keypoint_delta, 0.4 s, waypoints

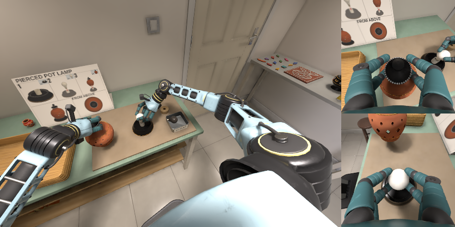R -164 520 435, -67 68 -30, -40 0 91, 23, tips 19 -19 131, 19 21 131, -19 22 131, -19 -19 131. L -344 431 328, -11 62 77, 99 0 14, 32, tips 19 24 131, 19 -24 131, -19 -28 132, -19 28 132. Base. Camera 628, 0 75 66, 100 0 0

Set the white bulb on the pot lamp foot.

R500503500494501513507500485t499511496i501484494m501483494r501514495 L500499500505500500496500499t500500500i500500500m500541482r500459481 B500500500
